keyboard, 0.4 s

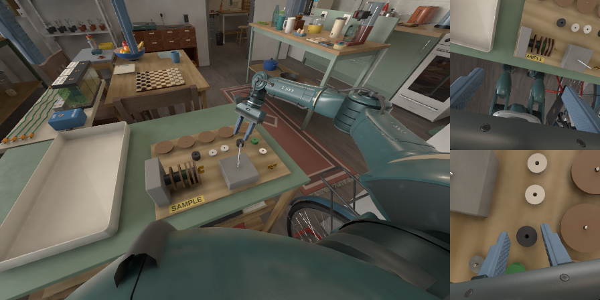R 65 417 483, -33 89 -32, -69 0 72, 44. L -196 59 254, 0 100 0, 93 0 37, 110. Base. Head -22 46. Camera 483, 0 72 69, 100 0 0

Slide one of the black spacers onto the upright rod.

R> d2 f28 w1 x6
